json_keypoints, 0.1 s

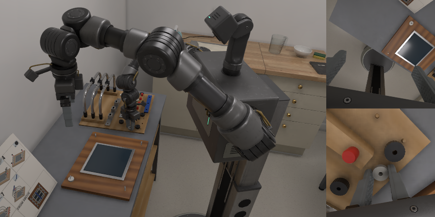R 353 -428 22, 0 0 -100, -57 82 0, 25. L 594 98 538, 0 0 -100, 0 -100 0, 110. Base. Camera 502 821 1054, -21 -79 -58, -98 21 7
{"right": {"points": [353.0, -427.7, 141.8, 365.5, -446.7, 21.8, 340.1, -409.7, 21.7]}, "left": {"points": [593.9, 97.9, 658.4, 593.8, 32.9, 538.4, 593.9, 162.9, 538.4]}, "base": [0.0, 0.0, 0.000]}

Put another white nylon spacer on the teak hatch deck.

{"right": {"points": [353.1, -427.9, 151.0, 358.7, -436.9, 31.1, 347.1, -420.0, 31.0]}, "left": {"points": [594.0, 98.0, 658.4, 593.9, 33.0, 538.3, 594.0, 163.0, 538.4]}}
